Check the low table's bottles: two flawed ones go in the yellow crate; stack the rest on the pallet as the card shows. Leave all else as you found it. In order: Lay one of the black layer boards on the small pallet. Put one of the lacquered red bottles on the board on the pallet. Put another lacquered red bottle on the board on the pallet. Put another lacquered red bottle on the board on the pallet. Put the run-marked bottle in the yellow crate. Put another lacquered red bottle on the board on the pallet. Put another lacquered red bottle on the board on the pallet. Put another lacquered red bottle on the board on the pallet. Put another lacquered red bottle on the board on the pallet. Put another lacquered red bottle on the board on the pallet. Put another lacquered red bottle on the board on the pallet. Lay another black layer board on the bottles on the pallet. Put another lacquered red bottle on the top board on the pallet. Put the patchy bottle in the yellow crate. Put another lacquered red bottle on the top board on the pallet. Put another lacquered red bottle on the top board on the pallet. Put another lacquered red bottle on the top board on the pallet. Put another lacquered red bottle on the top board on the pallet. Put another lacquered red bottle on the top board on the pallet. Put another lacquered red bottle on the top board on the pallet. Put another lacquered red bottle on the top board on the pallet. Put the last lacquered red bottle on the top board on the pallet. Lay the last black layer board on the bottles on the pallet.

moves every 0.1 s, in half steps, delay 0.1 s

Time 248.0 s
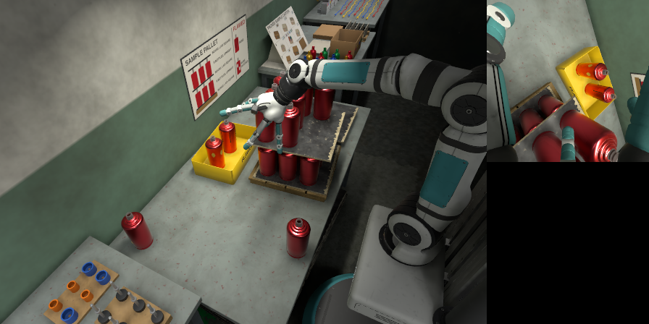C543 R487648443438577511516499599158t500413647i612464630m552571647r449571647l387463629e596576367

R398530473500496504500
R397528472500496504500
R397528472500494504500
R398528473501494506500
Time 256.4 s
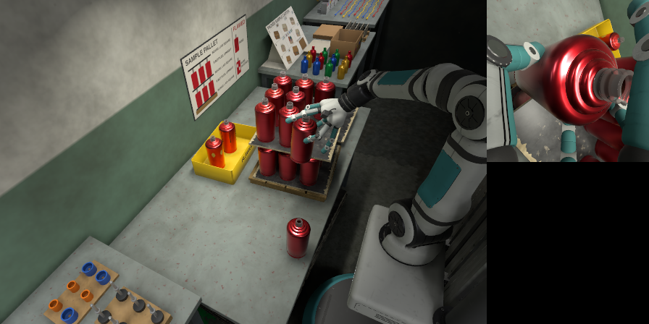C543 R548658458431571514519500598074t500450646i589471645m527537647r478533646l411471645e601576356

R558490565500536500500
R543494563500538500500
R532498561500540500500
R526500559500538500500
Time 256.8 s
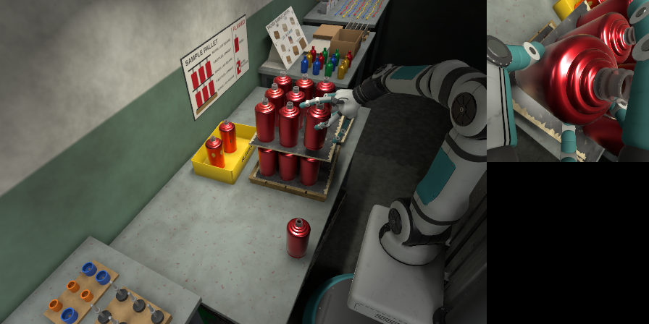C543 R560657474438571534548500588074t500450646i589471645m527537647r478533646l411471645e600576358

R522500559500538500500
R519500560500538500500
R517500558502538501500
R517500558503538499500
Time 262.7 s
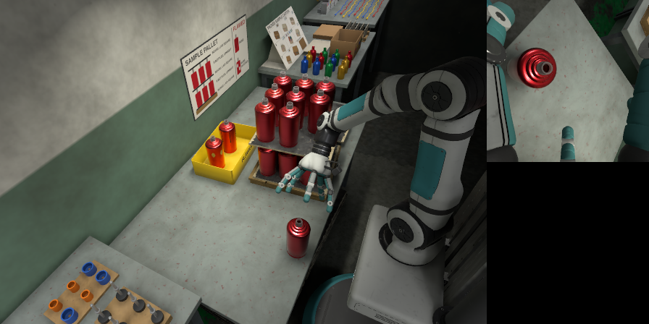C543 R533690403465571439413500550158t500412647i611464631m551571647r448571647l391465633e592577377

hold
R501498498
hold
R502502501t500501500i502499498m499499500
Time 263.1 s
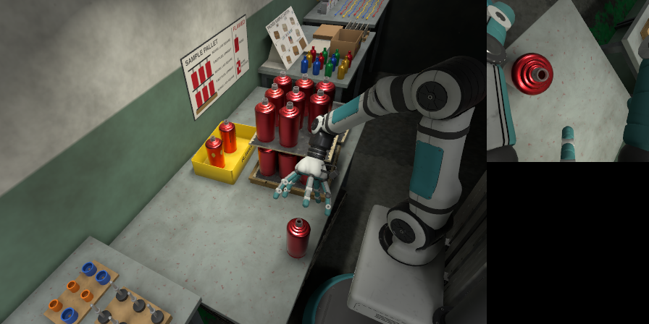C543 R532690403465571439413500549158t500412647i611464631m551571647r448571647l391465633e592577377

R503522499t500505500m497496500r503497500
R501548498498500499500t500508500m495494500r505494500
R499570497t500510499m494492499r506492499
R500586496t500509499m494492499r506492499
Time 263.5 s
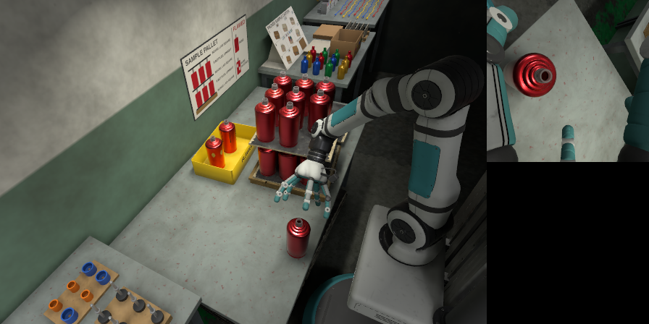C543 R532697402465570438413501549147t500419647i612464630m547566647r452566647l391465633e588579384

R500590496t500507500m494491500r506492500
R500586496t500506500m494491500r506491500
R502576497t500505500m494491500r506491500
R503568499t500506500m493491500r506491500
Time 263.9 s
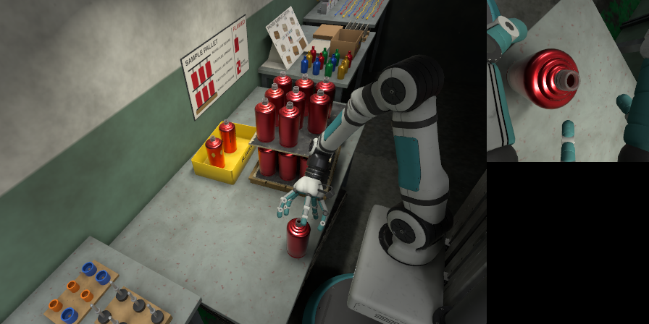C543 R532717401466570438413501549123t500428647i612464630m540555647r459556647l391465633e579586398

R502554501t500507500m493491500r506491500
R503538499t500508500m493490500r507490500
R501520498t500508500m493490500r507490500
Rt500508500m493490500r507491500
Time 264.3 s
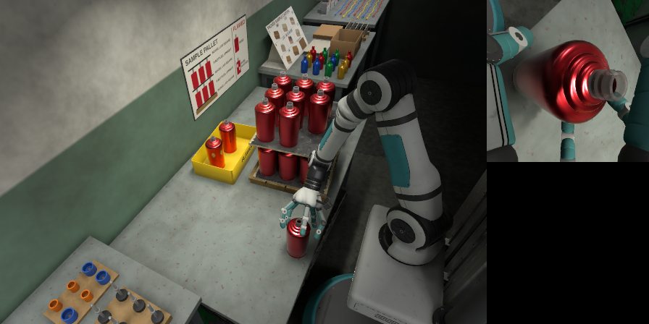C543 R532727401465570438413501549100t500437647i612464630m532544647r467545647l391465633e575591405

R502500501t500508500m493490500r507491500
R503500499t500508500m501501500r507491500
Rt500509500r503496500
R503500499t500510500r500499500
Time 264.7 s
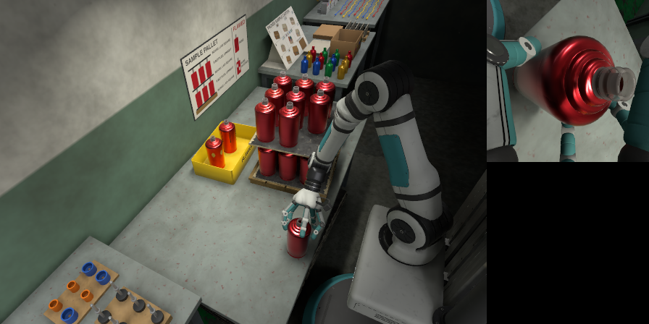C543 R532728401465570438413500549082t500447647i612464630m529539647r474536647l391465633e575591405

Rt500512500
R501500498t500505499i501500499m495494499r505492498l497499497
Rt500517495i498501502m487483496r514481493l499499499
Rt500528488i495502504m481473490r520472487l502500502
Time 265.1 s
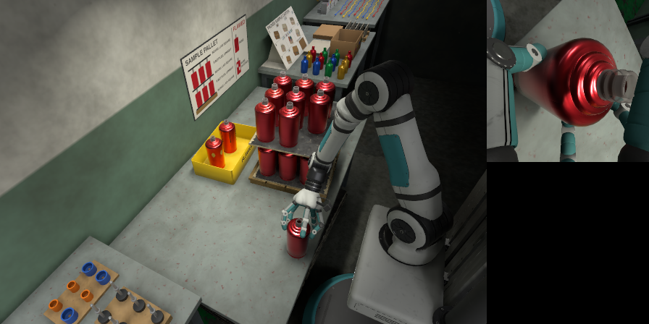C543 R532728401465571438413501549079t500452647i611464631m529541647r474536647l391465633e575591406

Rt500533487i493502506m481474490r520472486l505501504
Rt500534486i493502506m480473489r521472486l506502505
Ri495501503l506502505
Ri496501502r520472486
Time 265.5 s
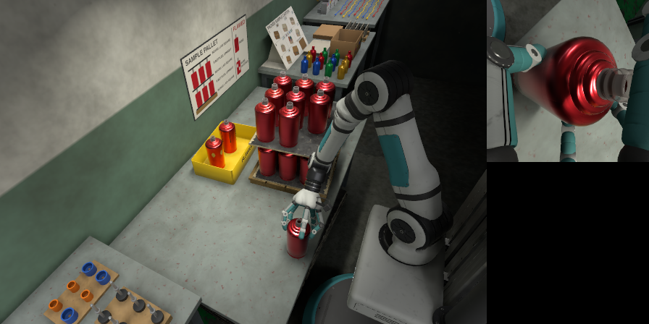C543 R532728401466571438413500549076t500453646i601467639m528540646r475535646l397466638e574591405

R503484499500502500500i497501502l503501502
R503460502i494502504
R509434513499508502500
R517416525499520502500m482473489r520474486l503501502
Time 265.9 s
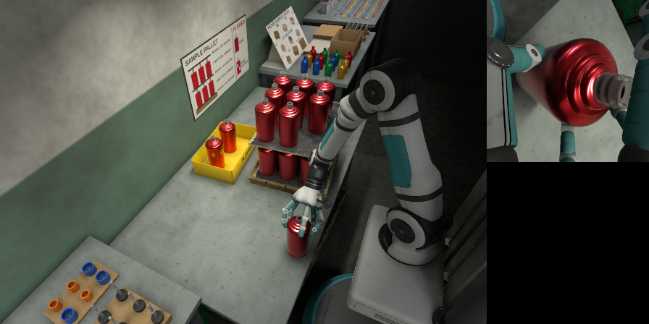C543 R532721403464571440415500552075t500453646i597468642m527540646r475533646l400467640e579586400

R525404535500528500500
R528402542500534500500
R530402543499536502500
R529402544499536502500m483473489l502501501
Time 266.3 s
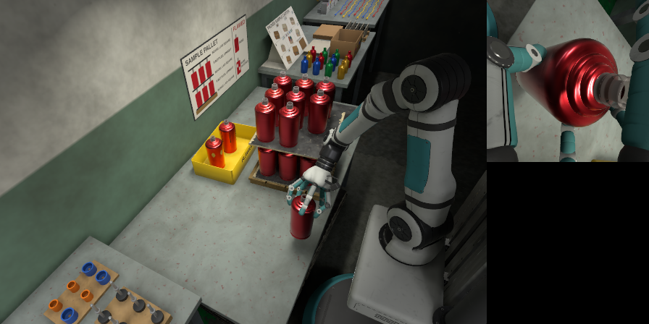C543 R538700411450571451430500571075t500453646i595469643m527540646r476533646l402468641e593578382

R529402544498536499500
R529404544498536499500
R528406549500536500500r520475487l502501501
R528410556499536502500
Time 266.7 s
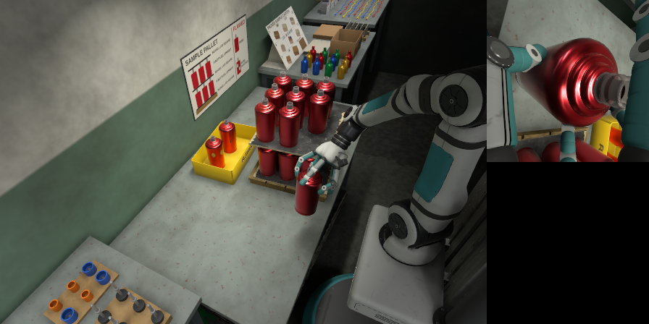C543 R544677423437571468455500589075t500453646i595469643m527540646r476533646l405469643e600575363

R527414565499536502500l503501501
R526422571500536500500
R524434577500536500500m482473489l503501501
R524450582500536500500l504501502
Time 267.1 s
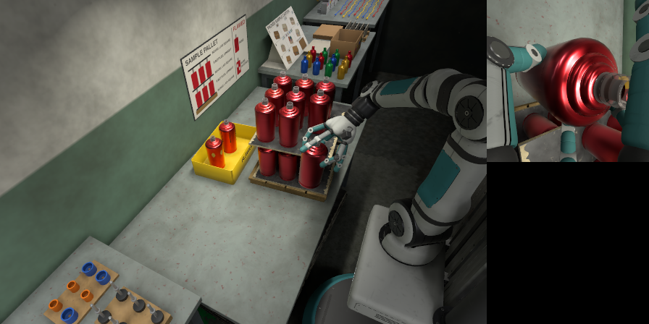C543 R549663437432571484478501598075t500453646i595469643m527540646r476533646l408470644e601576356

R523466583500536500500
R521480582502538501500
R520490581502538501500
R518496580502538501500
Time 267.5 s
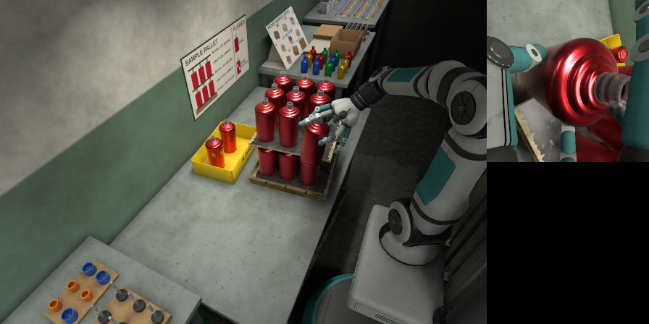C543 R553659456430571504506500600075t500453646i595469643m527540646r476533646l411471645e600575360

R517500577500538500500
R517500575500536500500
R510510566502528501500
R502524553502516501500
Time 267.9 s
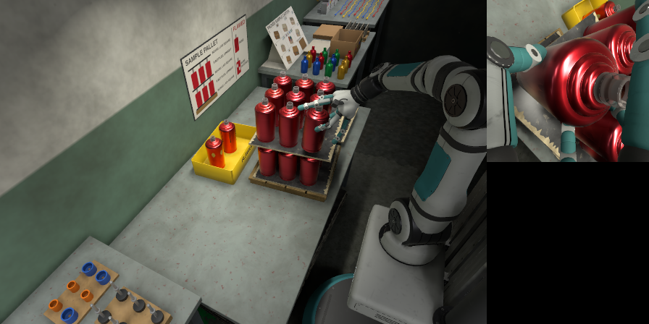C543 R556660472433571521530501595075t500453646i595469643m527540646r476533646l411471645e600575366

R495534537500508500500
R495534518
R497522505m483472489
R500508500503500499500
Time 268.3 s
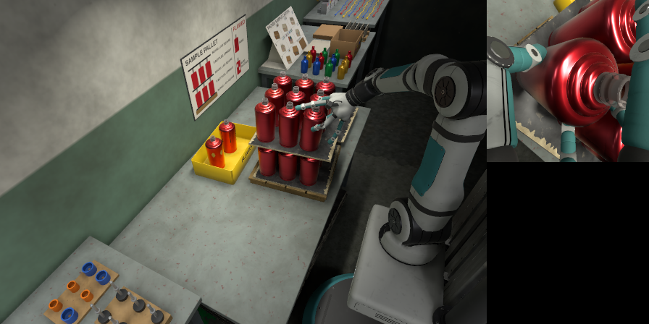C543 R555666478434571523534501594075t500452646i595469643m528539646r477533646l411471645e600576373

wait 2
Rr517475487
Rt500518495m490486496r509487495
R500500500t500501500m499500500r500500501
R500498500t500499500m500501500r500501500
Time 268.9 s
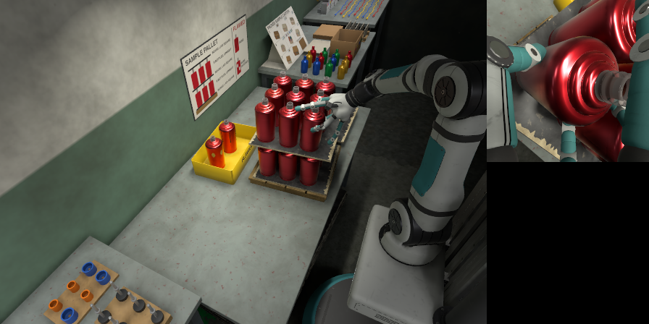C543 R555666478434571523534500594076t500451646i595469643m529540647r477534647l411471645e600576373

R501496498r500501500
R503484499m501500500
R503462499t500500499m501500500r499501500
R509442496499502502500t500496500i501500499m503503500r497504500l498499499
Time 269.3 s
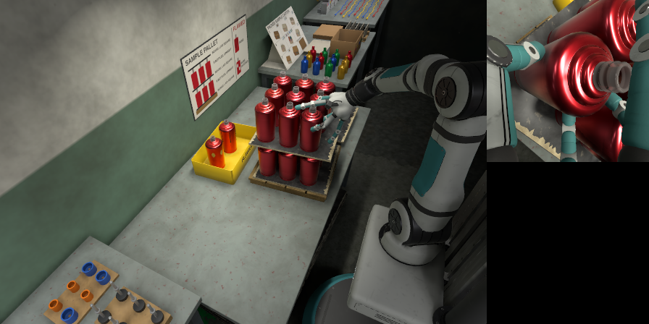C543 R556663478434571524534500594080t500449646i595469643m530541647r477535647l411471645e600576371

R524432489496506502500t500491500i509497494m505506500r492509500l488496493
R543430485494510506500t500488500i514496490m506508500r489513500l485495491
R561432482491516506500t500493500i514496490l485495490
R570454490487520509500t500498500i509497492m502503500l486496490
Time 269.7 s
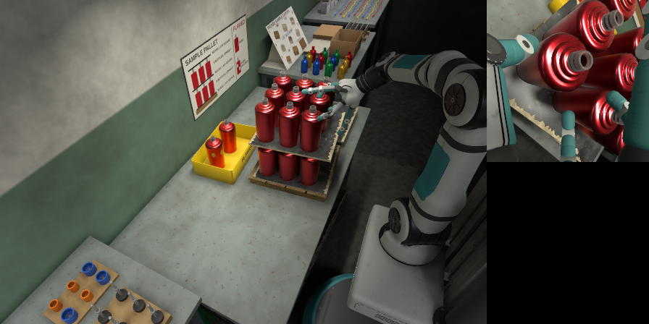C543 R566646475433570527543506590104t500439646i608465634m535549647r466547647l396466637e600575362

R568486505484524511500i506498495l490497492
R562520525481526514500i503499497
R554544542480526516500l498499498
R550560548478526517500i503499497
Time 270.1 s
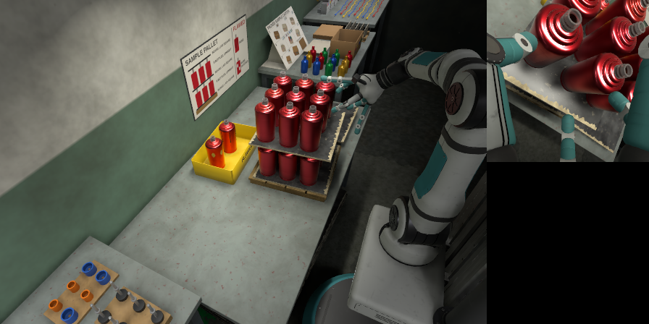C543 R578650479432567529556522580104t500439646i611464631m536549647r465548647l391465632e601576367

R547566549478526517500i503499497
R545566548478524517500l497499497
R545568548478524517500
R544570550478524517500
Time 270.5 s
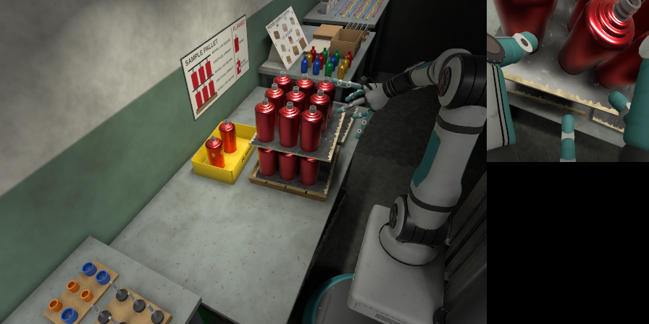C543 R588665490429563531565543563104t500439646i611464631m536549647r465548647l389464631e607578385

R543572551478526517500
R543576551478524517500
R543578548479524518500
R542576550479524518500
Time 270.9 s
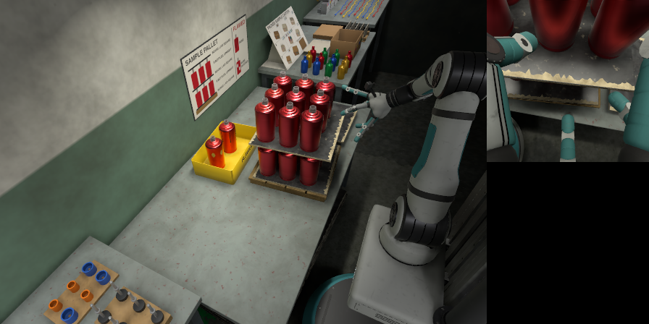C543 R597681502426559533567561542104t500439646i611464631m536549647r465548647l389464631e615586403

R540576549478524517500
R534568543479520515500
R527552532485516512500
R517532518491510506500
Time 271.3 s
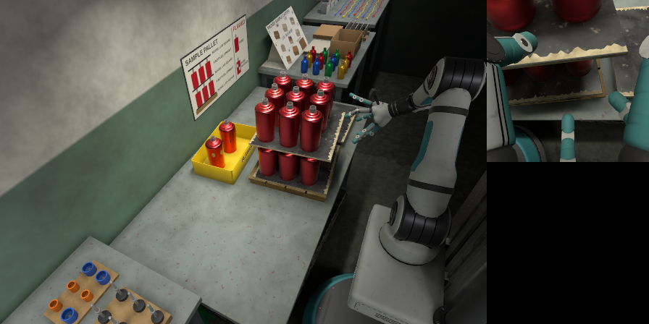C543 R606697512424555535564574521104t500439646i611464631m536549647r465548647l389464631e622597416

R506512506
hold
hold
hold
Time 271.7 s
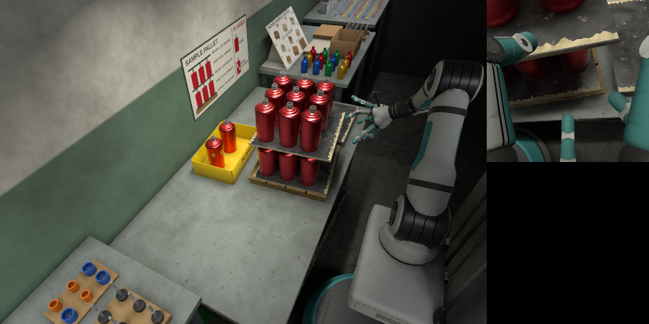C543 R606698512425555536564574520104t500439646i611464631m536549647r465548647l389464631e623598418

hold
B497495500
B492486500
B486476500
B482468500
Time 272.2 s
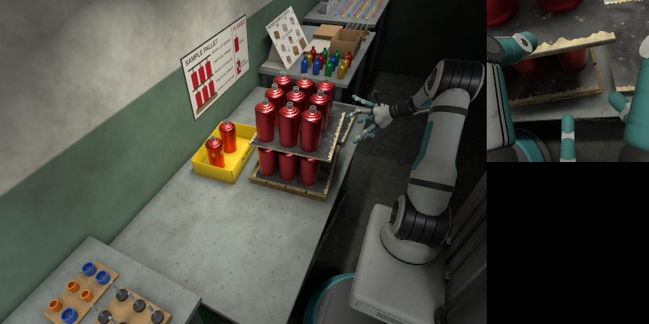C543 R609697515425555536564574520104t500439646i611464631m536549647r465548647l389464631e628598421

B478462501
B476459501
B476459500
B478461500
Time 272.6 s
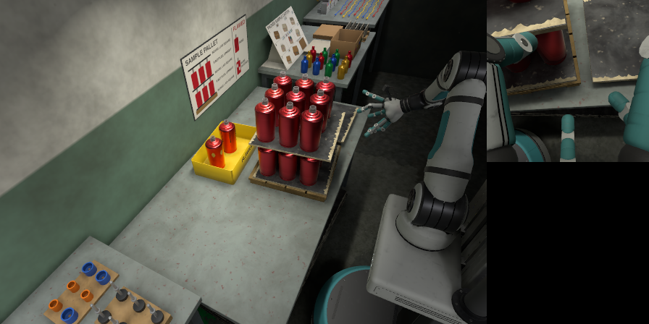C543 R626698525425555535564574520104t500439646i611464631m536549647r465548647l389464631e645598432

B481465500
B485472500
B489482500
B495492500
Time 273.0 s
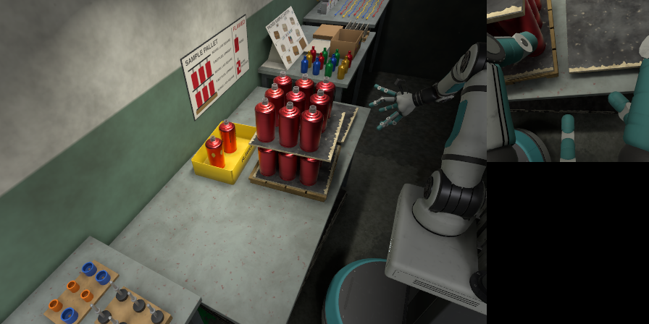C543 R639698534424555535564574520104t500439646i611464631m536549647r465548647l389464631e657598439

hold
R496498500500500500500
R499500502
hold
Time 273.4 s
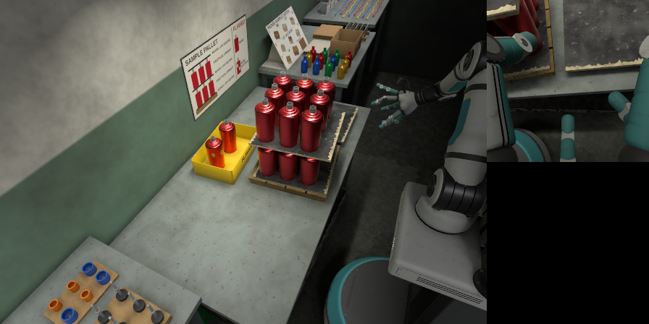C543 R639697534424555535564574520104t500439646i611464631m536549647r465548647l389464631e657598440

hold
hold
R499520513495506504500
R500542531489512510500
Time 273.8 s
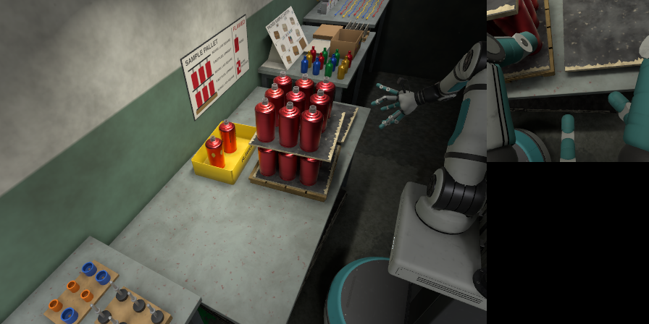C543 R640699536424555536563575518104t500439646i611464631m536549647r465548647l389464631e657600441

R502564546484514514500
R503574552483518515500
R502580556480520516500
R502578556480520516500
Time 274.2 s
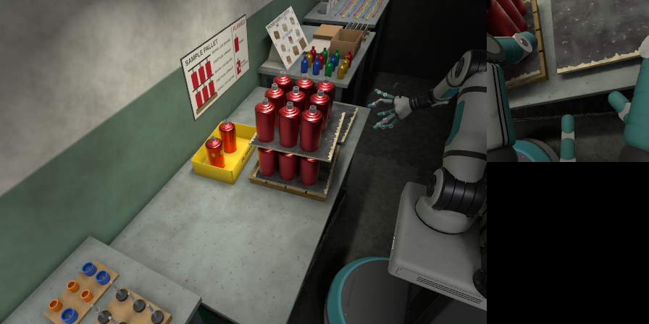C543 R640715547423551538555583500104t500439646i611464631m536549647r465548647l389464631e661614453

R502578556480518516500
R502574553480518516500
R501560543484516514500
R502542530489512510500
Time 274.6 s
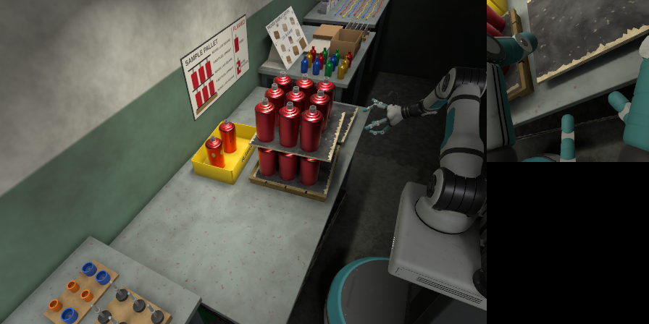C543 R641729558422548540545588483104t500439646i611464631m536549647r465548647l389464631e663632462

R500520514
hold
hold
hold
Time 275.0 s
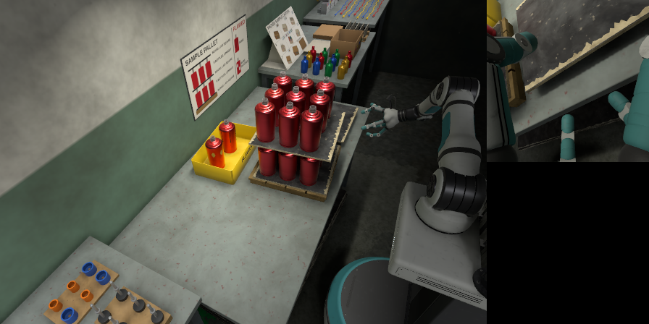C543 R641733561422547541542588478104t500439646i611464631m536549647r465548647l389464631e663636464

R498506506t500502500i501499498m499499500r501499500
R496514514t500506500m497496500r503496500
R494518517t500509500m495493500r505493500
R492516516t500511500m494491500r506491500
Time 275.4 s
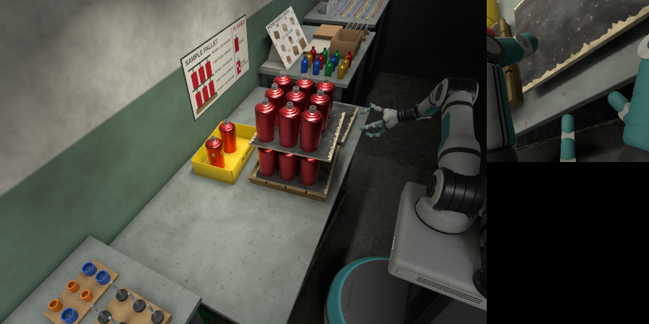C543 R640735563422547541542588478099t500443646i609464632m534547647r467546647l389464631e663640465

R493516515499502497500t500511500m493491500r507490500
R495516516t500511500i504499496m493491500r507490500
R495516516t500511500m493490500r507490500
R494516517498500499500t500511500m493490500r507490500
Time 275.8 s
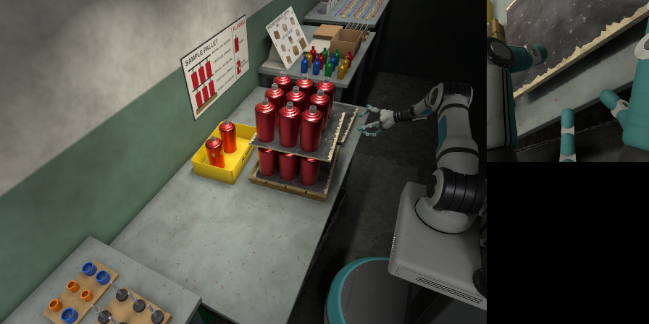C543 R639740567423548541543588477069t500458646i609464633m525535647r475534647l389464631e662645467

R494516517t500511500m493490499r507490500
R494516517501500498500t500511500m493490499r507490500
R492516516501500498500t500505500m497496500r501499500
R492516516t500508497i503499497m495493497r505493497l500500499
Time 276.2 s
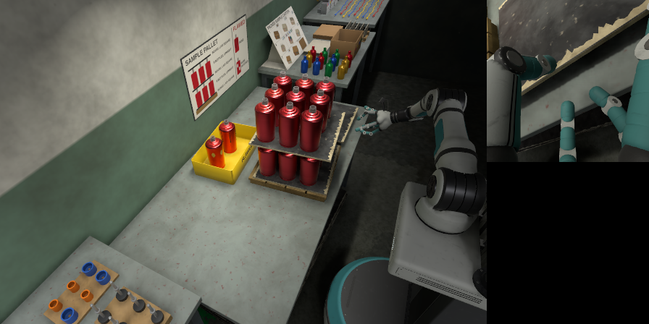C543 R638743571423549541544587477045t500470647i609464633m518525646r482524647l389464631e661651468

R492516516499502497500t500501500i504499496m500499500r501498500l498500498
R489514517t500503500m498497500r503496500
R485510516499500497500t500505499i503499497m497496499r503496499l497499497
R480508516498500496500t500518491i501500499m490487493r510487492l500499500
